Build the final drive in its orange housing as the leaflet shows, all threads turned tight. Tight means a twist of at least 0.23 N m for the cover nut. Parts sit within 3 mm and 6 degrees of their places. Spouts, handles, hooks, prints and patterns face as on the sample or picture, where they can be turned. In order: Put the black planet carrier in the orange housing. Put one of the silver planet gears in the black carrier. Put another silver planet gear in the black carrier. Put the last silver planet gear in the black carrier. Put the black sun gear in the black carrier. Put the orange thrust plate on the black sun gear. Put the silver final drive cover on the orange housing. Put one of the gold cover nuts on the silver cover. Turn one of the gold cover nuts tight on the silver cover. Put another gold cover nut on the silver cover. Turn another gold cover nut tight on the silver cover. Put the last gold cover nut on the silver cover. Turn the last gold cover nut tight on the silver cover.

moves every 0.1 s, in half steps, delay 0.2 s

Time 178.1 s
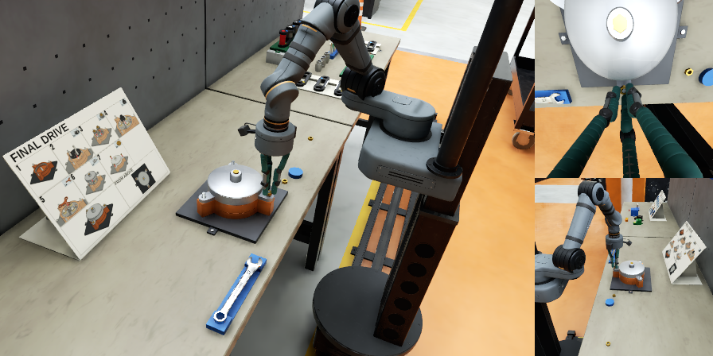C536 R521684486500600500484500599014e552569514

R500510500500618500500
R500510500500620498500e498510502
R500510500500620498500
R500510500500620498500
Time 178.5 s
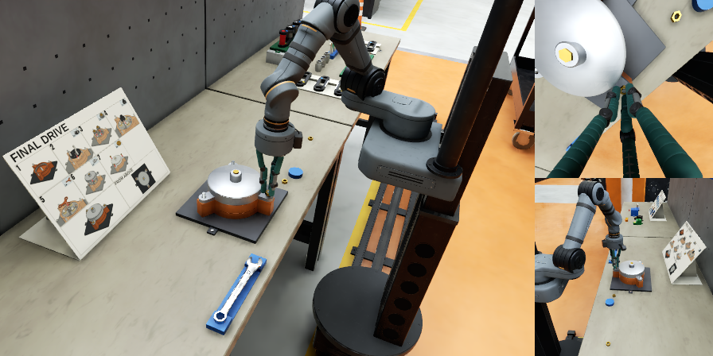C536 R521684486499600500566500575014e552569515

R502510500500620498500
R502510498500618498500
R502510498500620498500
R500510498500620498500
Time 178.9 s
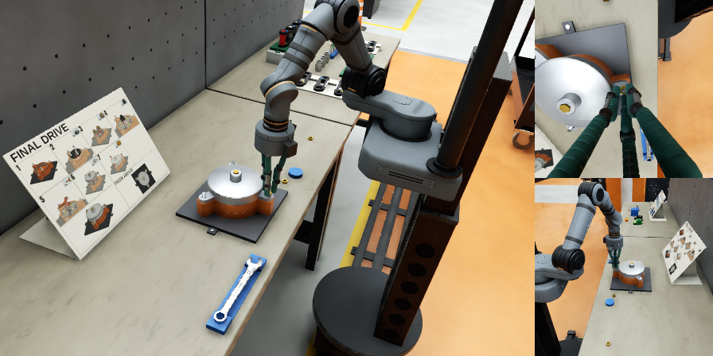C536 R521684486500600500600500496014e553570515

R500510498500618498500
R500510498500618500500
R500510498500620500500
R500510498500620500500e503508504
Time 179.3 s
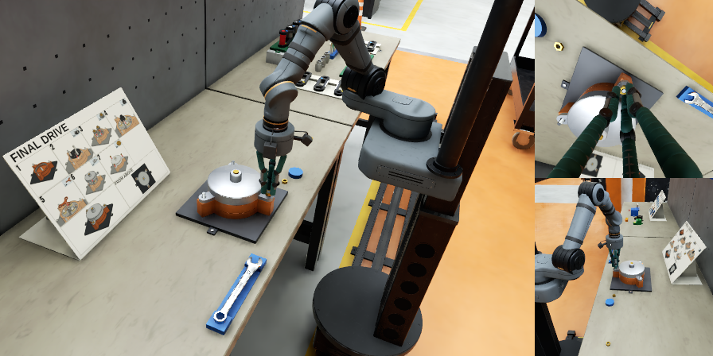C536 R521684486500600500560500420014e552570515

R500510498498620498500
R500510498498618500500
R500510498500618500500
R500510498500620498500
